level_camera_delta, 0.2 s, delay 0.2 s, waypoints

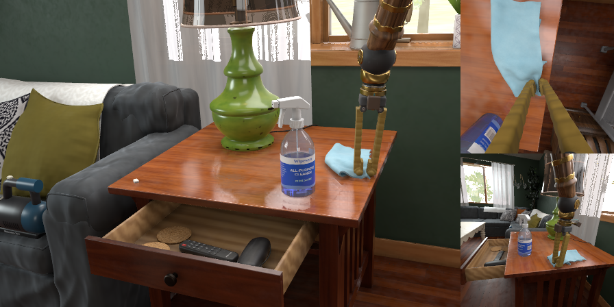R 355 535 1338, -7 100 1, 98 7 -17, 9. Camera 1188, -2 33 94, 100 7 0

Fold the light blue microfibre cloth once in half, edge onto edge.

R501502500500500500491
